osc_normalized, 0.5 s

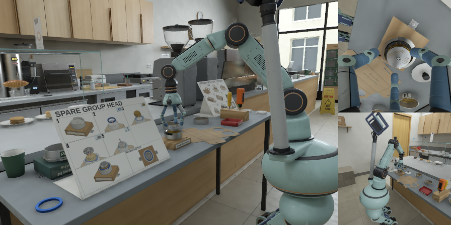R 385 314 117, -9 -2 -100, 98 17 -9, 69, tips 0 -43 146, 37 21 147, -37 21 147. Base. Camera -510 1101 400, 75 -63 -19, -65 -76 -3

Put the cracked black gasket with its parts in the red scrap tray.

[-0.004, -0.002, -0.172, 0.000, 0.000, 0.000, 0.02, 0.000, 0.000, 0.000, 0.000, 0.000, 0.000, 0.000, 0.000, 0.000, 0.000, 0.000, 0.000]
